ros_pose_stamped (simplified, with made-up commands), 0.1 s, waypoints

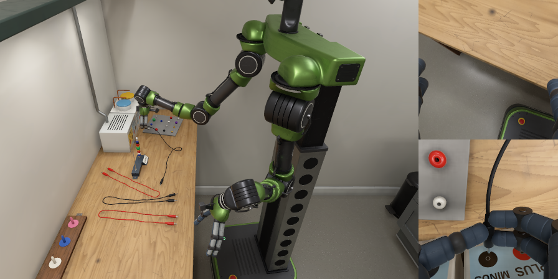R 601 -498 56, 9 17 -98, 6 98 18, 1, tips 0 -9 125, 12 9 128, -12 9 130. L 361 360 153, 47 25 -85, 22 -96 -16, 126, tips 0 75 145, 12 -74 147, -12 -74 147. Base. Camera 453 928 961, -14 -80 -58, -99 15 3
right_pose: {position: {x: 0.6015, y: -0.4976, z: 0.0562}, orientation: {x: 0.034, y: 0.995, z: 0.089, w: 0.042}}
right_gripper: {position: 0.0006}
right_thumb: {thumb_x: 0.0000, thumb_y: -0.0086, thumb_z: 0.1250}
right_index: {index_x: 0.0115, index_y: 0.0088, index_z: 0.1285}
right_middle: {middle_x: -0.0115, middle_y: 0.0094, middle_z: 0.1300}
left_pose: {position: {x: 0.3614, y: 0.3601, z: 0.1525}, orientation: {x: -0.957, y: -0.087, z: -0.254, w: 0.108}}
left_gripper: {position: 0.1261}
left_thumb: {thumb_x: 0.0000, thumb_y: 0.0752, thumb_z: 0.1454}
left_index: {index_x: 0.0115, index_y: -0.0741, index_z: 0.1465}
left_middle: {middle_x: -0.0115, middle_y: -0.0741, middle_z: 0.1465}
base: {forward: 0.0000, left: 0.0000, turn_left: 0.000}

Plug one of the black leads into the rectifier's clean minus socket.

right_pose: {position: {x: 0.6042, y: -0.4975, z: 0.0479}, orientation: {x: 0.034, y: 0.995, z: 0.088, w: 0.044}}
right_gripper: {position: 0.0000}
right_thumb: {thumb_x: 0.0000, thumb_y: 0.0104, thumb_z: 0.1100}
right_index: {index_x: 0.0115, index_y: -0.0075, index_z: 0.1181}
right_middle: {middle_x: -0.0115, middle_y: -0.0105, middle_z: 0.1169}
left_pose: {position: {x: 0.3616, y: 0.3602, z: 0.1524}, orientation: {x: -0.957, y: -0.087, z: -0.254, w: 0.108}}
